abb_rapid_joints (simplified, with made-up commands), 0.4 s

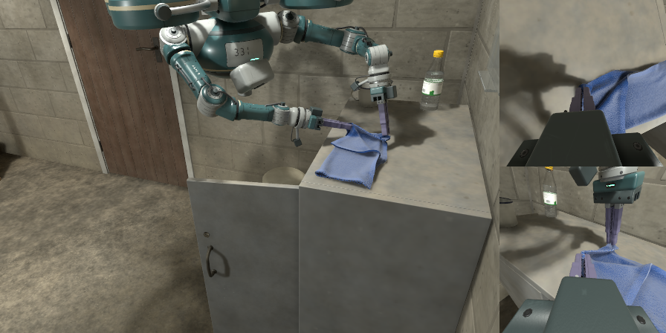R joints 50 -8 -98 68 -35 -11 86, 309 274 945, 30 92 -26, 96 -28 8, 4. L joints 52 66 -55 93 68 -73 57, 413 343 951, 34 -1 -94, 51 -84 19, 3. Torso joints 609. Camera 1237 -397 1435, -82 29 -49, 36 93 -7
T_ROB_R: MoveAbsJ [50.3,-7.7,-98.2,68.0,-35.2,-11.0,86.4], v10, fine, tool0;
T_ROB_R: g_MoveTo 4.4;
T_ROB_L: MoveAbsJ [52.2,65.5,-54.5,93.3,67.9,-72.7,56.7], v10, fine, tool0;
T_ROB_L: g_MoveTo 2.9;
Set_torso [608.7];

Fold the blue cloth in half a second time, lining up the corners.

T_ROB_R: MoveAbsJ [50.1,-7.7,-98.0,67.8,-35.5,-10.8,86.4], v10, fine, tool0;
T_ROB_R: g_MoveTo 0.0;
T_ROB_L: MoveAbsJ [54.5,64.3,-60.2,92.5,64.1,-72.8,62.5], v60, fine, tool0;
T_ROB_L: g_MoveTo 1.7;
